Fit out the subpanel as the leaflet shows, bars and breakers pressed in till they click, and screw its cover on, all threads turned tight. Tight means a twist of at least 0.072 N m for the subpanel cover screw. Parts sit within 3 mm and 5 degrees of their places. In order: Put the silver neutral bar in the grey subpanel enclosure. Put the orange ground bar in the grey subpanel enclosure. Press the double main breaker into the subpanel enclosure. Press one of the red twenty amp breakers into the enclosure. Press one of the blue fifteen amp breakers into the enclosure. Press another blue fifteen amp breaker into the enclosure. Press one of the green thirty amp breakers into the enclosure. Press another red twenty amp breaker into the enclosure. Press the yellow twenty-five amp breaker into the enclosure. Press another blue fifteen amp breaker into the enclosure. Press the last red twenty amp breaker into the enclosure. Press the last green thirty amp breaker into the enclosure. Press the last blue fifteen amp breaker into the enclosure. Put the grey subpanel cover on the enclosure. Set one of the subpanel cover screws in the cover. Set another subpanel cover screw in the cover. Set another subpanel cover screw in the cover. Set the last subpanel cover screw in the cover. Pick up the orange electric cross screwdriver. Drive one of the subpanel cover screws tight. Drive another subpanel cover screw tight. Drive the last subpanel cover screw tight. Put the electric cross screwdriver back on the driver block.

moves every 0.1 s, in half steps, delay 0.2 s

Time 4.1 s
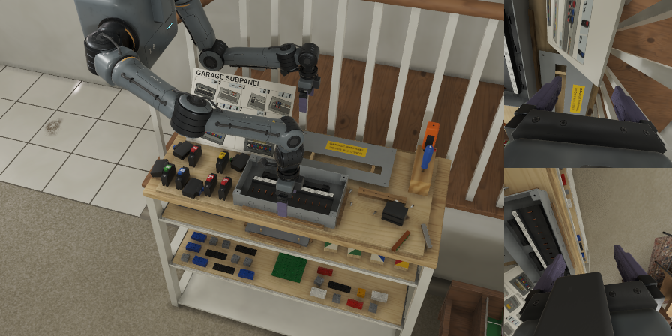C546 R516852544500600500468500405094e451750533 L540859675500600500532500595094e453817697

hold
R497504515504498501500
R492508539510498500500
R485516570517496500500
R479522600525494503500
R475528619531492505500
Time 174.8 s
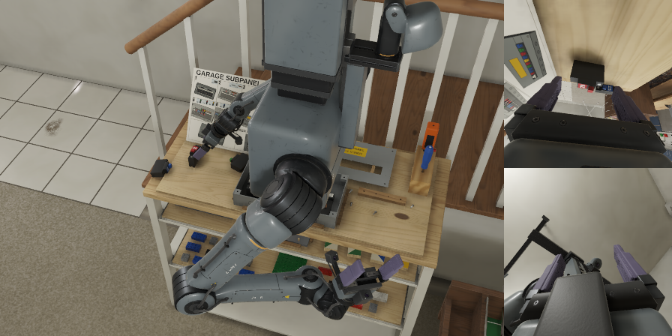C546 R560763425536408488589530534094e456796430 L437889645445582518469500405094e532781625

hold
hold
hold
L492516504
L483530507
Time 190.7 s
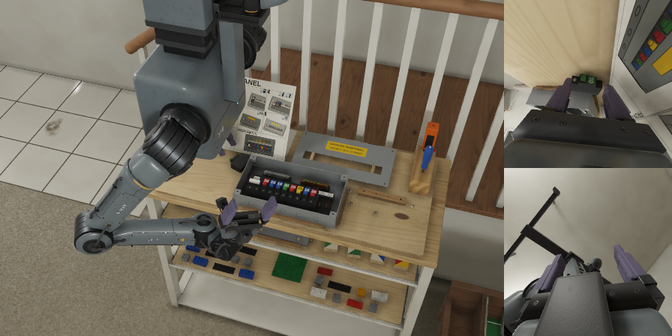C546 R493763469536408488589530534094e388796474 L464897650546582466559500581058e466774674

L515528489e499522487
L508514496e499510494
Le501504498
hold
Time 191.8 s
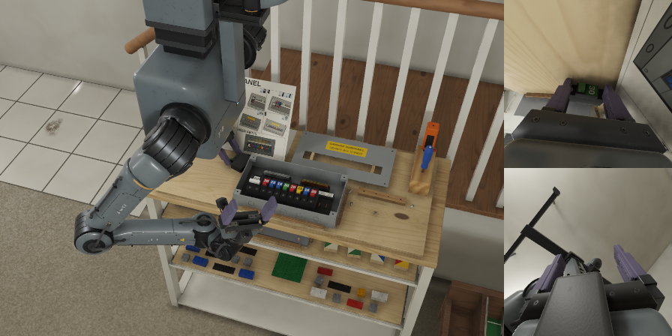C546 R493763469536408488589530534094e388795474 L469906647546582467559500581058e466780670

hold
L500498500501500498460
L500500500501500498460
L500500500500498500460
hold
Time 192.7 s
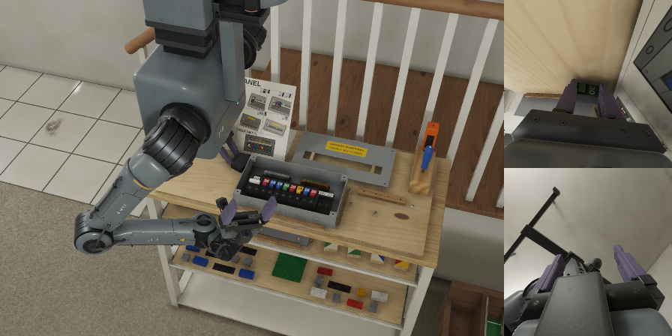C546 R493763469536408488589530534094e388795474 L468905647547582467559499581039e466780670

hold
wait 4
L500480500
L500456500
L502436501
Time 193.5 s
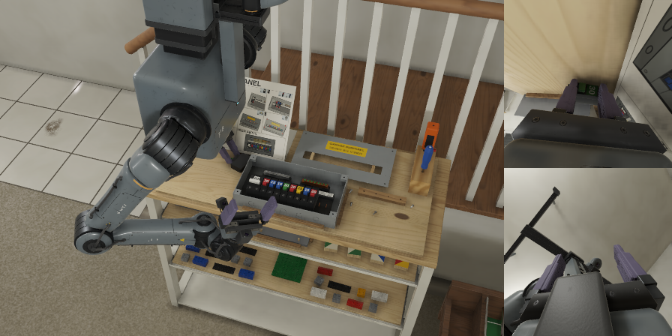C546 R493763469536408488589530534094e388795474 L468905646547582467559499581039e466780670

L500424500
L500416500
L500414500
L501410498
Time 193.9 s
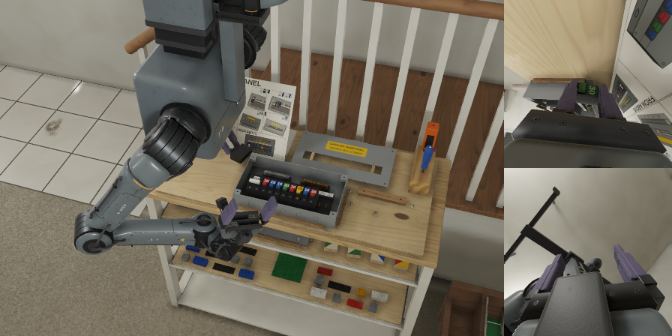C546 R493763469536408488589530534094e388795474 L468888647546583467558499581039e473767679

L501412498
L500430500e532466513
L500454500e525486506
L501478498
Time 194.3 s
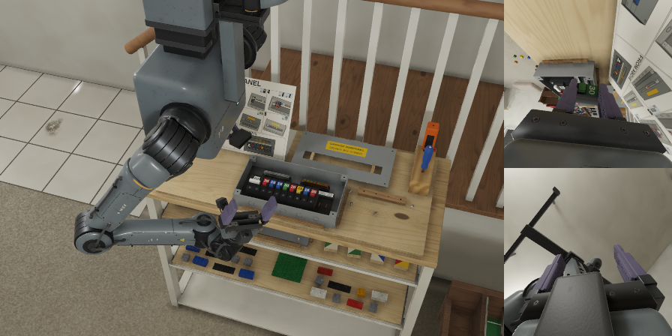C546 R493763469536408488589530534094e388795474 L468870647546583467559500581039e481756683

hold
hold
L500500500
hold
B500500496
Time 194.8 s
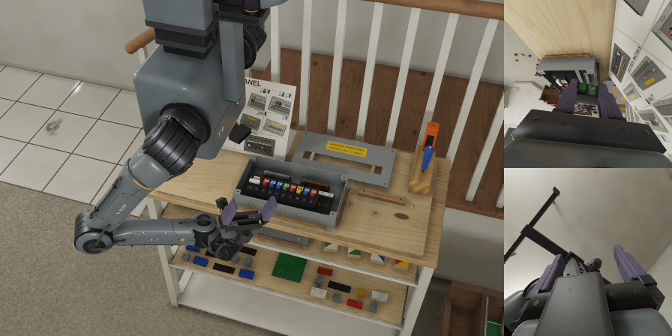C546 R493763469536408488589530534094e388795474 L468867646546582467559499581039e483756684

B499500488
B497500478
B495501469
B494501462
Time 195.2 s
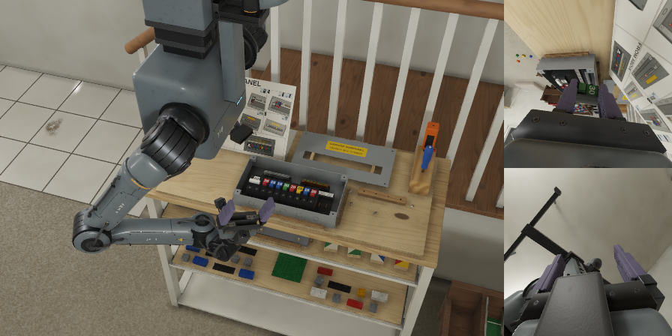C546 R490763468536408487590530532094e387795475 L471867646546582466561499580039e485756683

B493501454
B492501447
B491501441
B490501435
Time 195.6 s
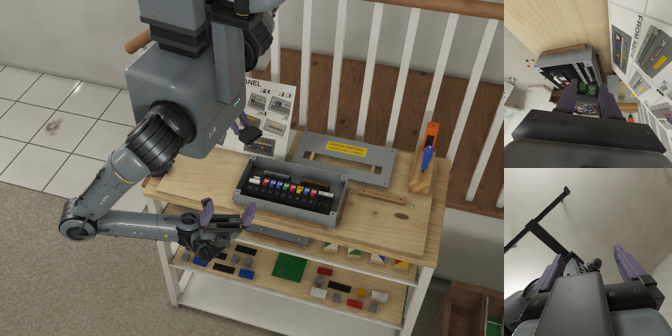C546 R478763466534408482593531520094e377795484 L481867645541582460570499571039e498756680

B490502430
B489502426
B488502423
B488502421
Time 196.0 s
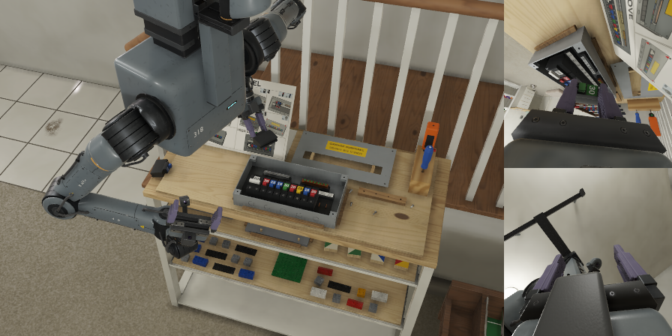C546 R454763465529408475595531498094e359795509 L499867639531582452585499553039e526756668

B488502421
B488502420
B488502421
B489502422
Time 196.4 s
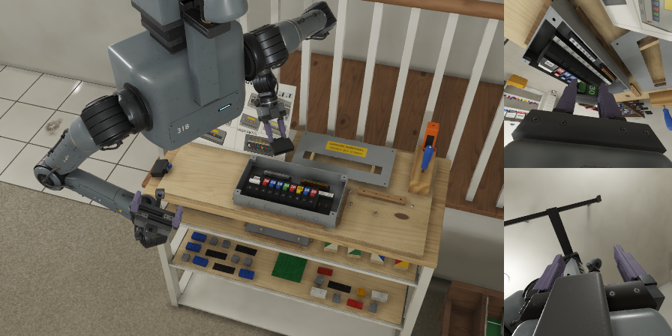C546 R429763471522408469592531474094e348795537 L515867629518582446595499531039e549756650

B489502425
B490501429
B490501434
B491501440
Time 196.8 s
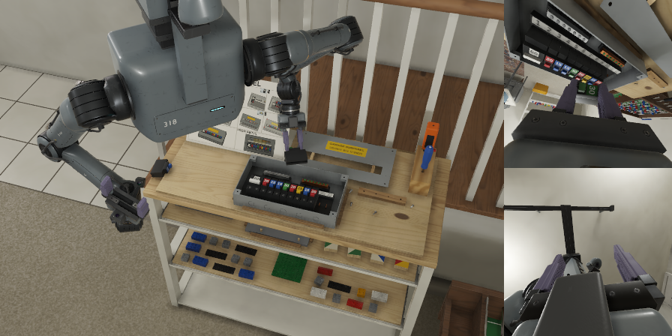C546 R408763482514408464583531454094e344795565 L528867615505582443600499508039e566756628

B492501446
B493501452
B494501460
B495501468
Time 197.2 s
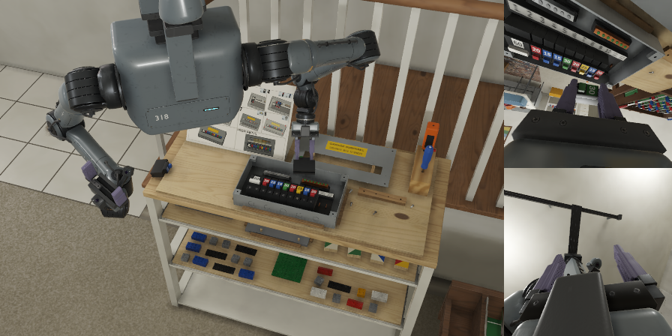C546 R394763493508408462574531440094e345795585 L535867604495582443600500490039e575756610

B496501476
B498500485
hold
hold
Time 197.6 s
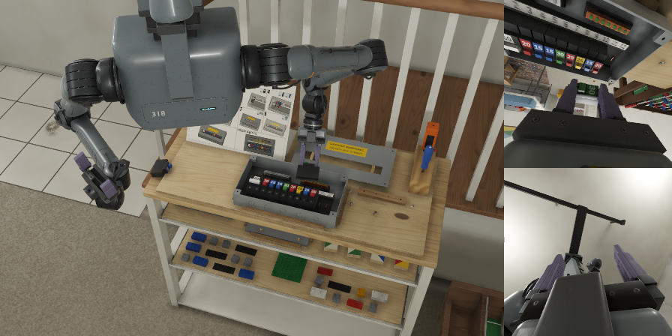C546 R389763499505408462569531435094e347795595 L538867598491582444598500483039e578756601

hold
hold
hold
L502500497509496511500
L506502492521492522500e531478446
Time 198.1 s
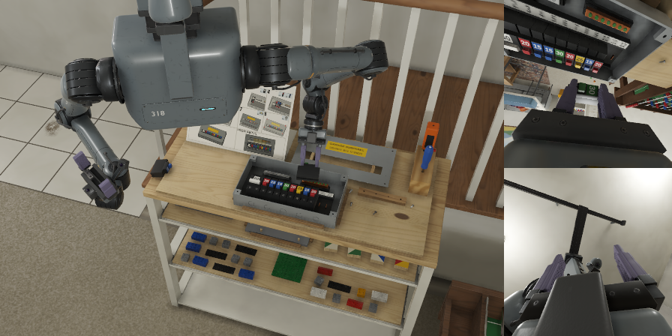C546 R389763499505408462569530435094e347795595 L538867598491582444599499483039e578756601

L510502485530488531500
L510500485536484540500
L509500487541484543500
L510498485541484543500
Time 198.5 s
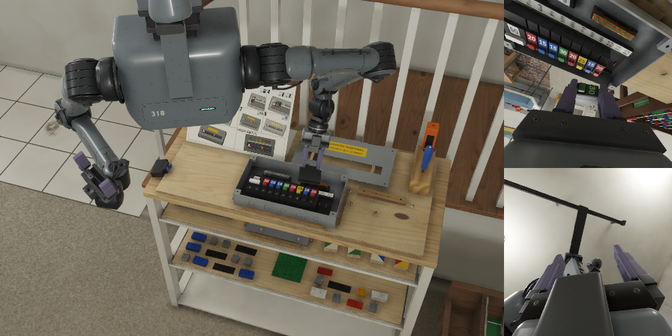C546 R389763499505408462569530435094e348795595 L539867596478588457598520492039e585748587

L510498485541484543500
L510496485542482542500
L511496484544478535500
L513496485546476528500
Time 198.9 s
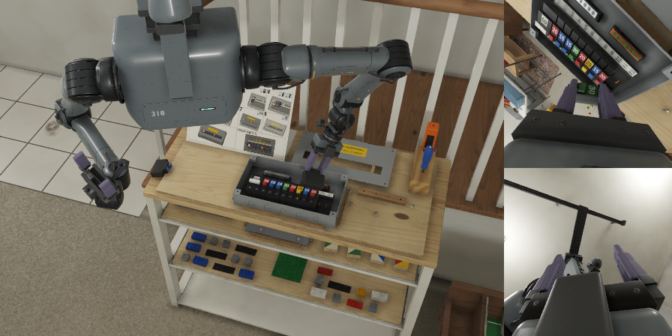C546 R389763499505408462569530435094e348795595 L541867593454586480586549515039e589738575

L512498486549474520500
L512498486551472514500
L512498486552472512500
L511496488552472512500
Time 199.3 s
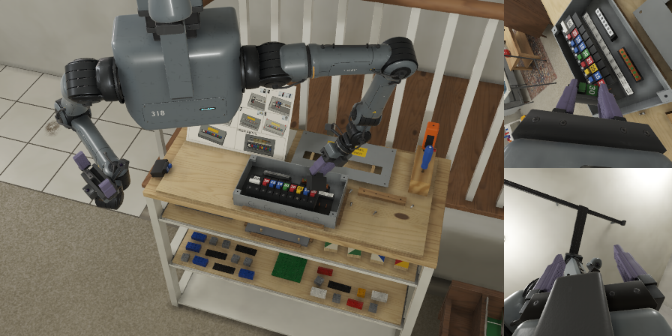C546 R389763499505408462569530435094e348795595 L544867590440580500569553549039e590735571

L512498486552472510500
L512500486552474510500
L511510488552474510500
L509526487550474508500
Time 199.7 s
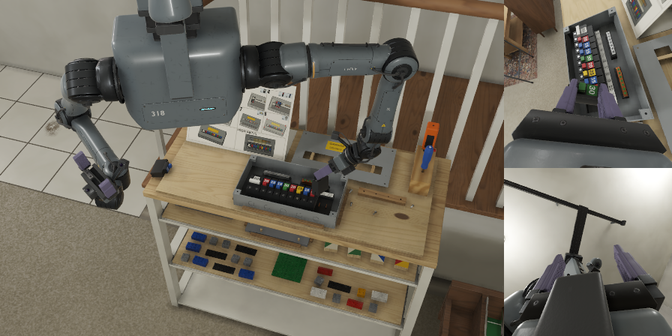C546 R389763499505408462569530435094e348795595 L547866587431571516551531580039e590739572

L504550491541478507500
L500566493528484505500
L495566497515492503500
L494556501
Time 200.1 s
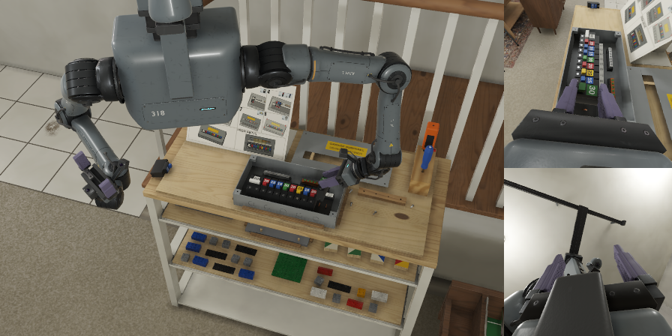C546 R389763499505408462569530435094e348795595 L549872584424560525535506593039e587753576

L498532503
hold
hold
L500500500
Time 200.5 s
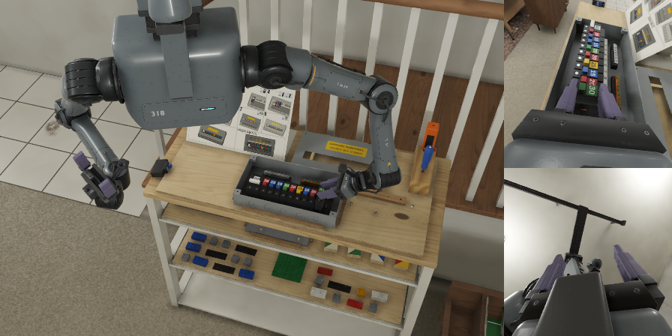C546 R389763499505408462569530435094e348795595 L547884584422557526531500595039e581769575

hold
hold
hold
L499510502
L496522502
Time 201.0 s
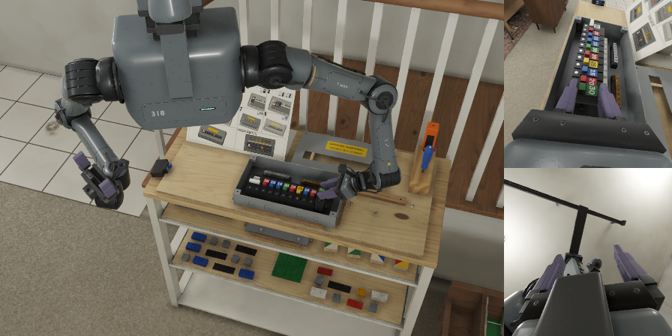C546 R389763499505408462569530435094e348795595 L548884584422558526532500595039e581769575

L494524501
L497520500
L498518499500500497500
L497518500499500494500
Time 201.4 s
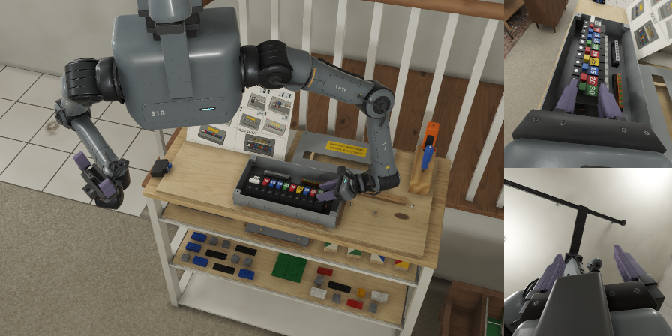C546 R389763499505408462569530435094e348795595 L547888585422557526532500595039e578775574

hold
L497516500
hold
hold
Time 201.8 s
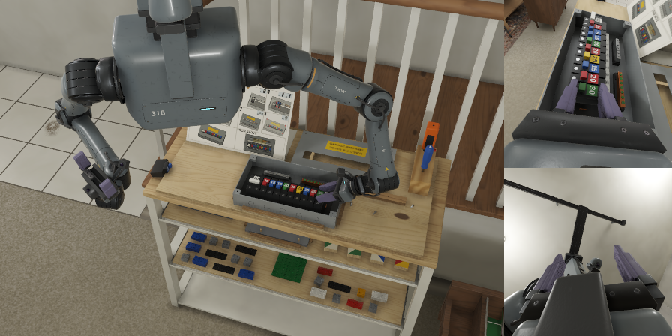C546 R389763499505408462569530435094e348795595 L547889585423558526532500595039e578775574

hold
L497512500498500496500
L497510500498500496513
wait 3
L499506502
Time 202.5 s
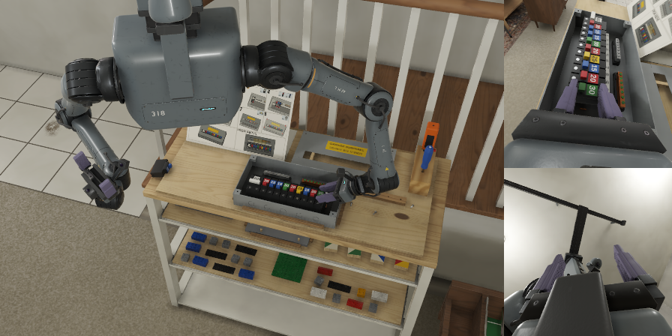C546 R389763499505408462569530435094e348795595 L547889585423558526532500595039e578775574

hold
L498502499
L500480497500500500500
L500452500499500502506
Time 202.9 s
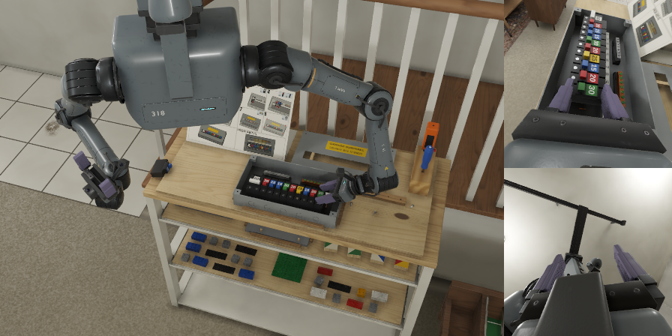C546 R389763499505408462569530435094e348795595 L547890585423559526532500595052e578775575

L499430504496504502500
L487424508492510504500
L462442512483518507500
L441466522473526508500
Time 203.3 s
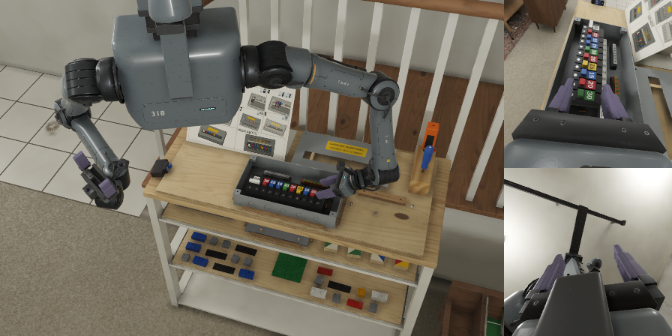C546 R389763499505408462569530435094e347795595 L546878585423558526534502594058e585759577

L425486530466532510500
L420496534460538511500
L417502535459540510500
L415502533459540510500
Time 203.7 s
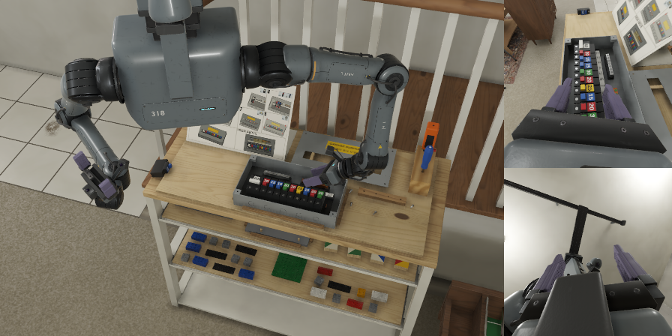C546 R389763499505408462569530435094e347795595 L532872590426560530553525581058e587753578

L414500535460540511500
L415500533460540511500
L415502533458540512500
L415502533458540512500
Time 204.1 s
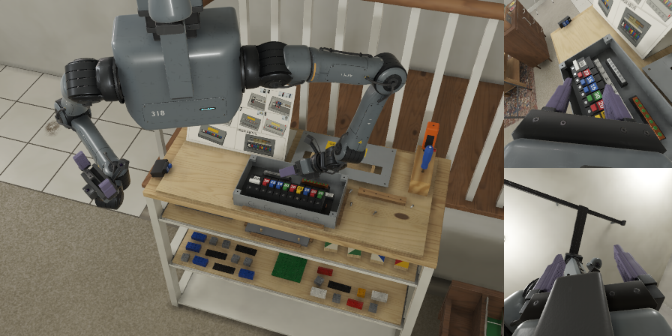C546 R389763499505408462569530435094e348795595 L513872598430564533570551549058e585756581

L415500533459540510500
L417500532459540510500
L415502533459540510500
L413502534460540508500
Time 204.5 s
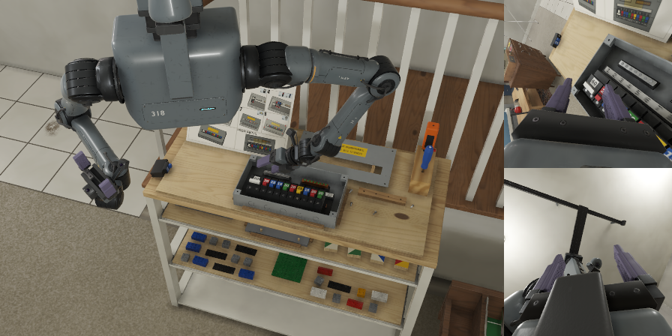C546 R389763499505408462569530435094e348795595 L494872605435569532574567507058e581763587

L411500533460540508500
L410500534460542508500
L409502536461542507500
L407502535459542506500
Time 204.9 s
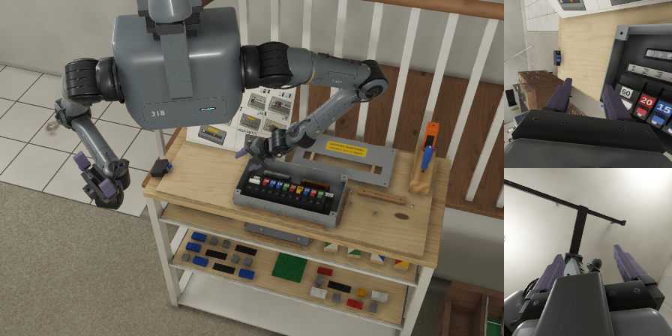C546 R389763499505408462569530435094e348795595 L477873611439574530567568469058e576770593

L405500534459542506500
L405500534459542506500
L404500535459542506500
L406500537459542506500
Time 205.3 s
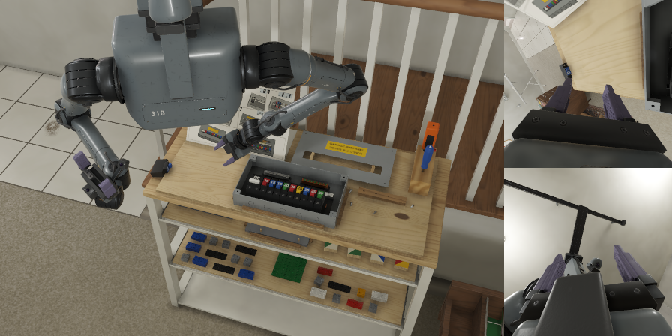C546 R389763499505408462569530435094e348795595 L454873620445580524544553427058e559782606

L405500534459544506500
L404502533459544506500e411544523
L407512532459542506500
L410528530461540507500
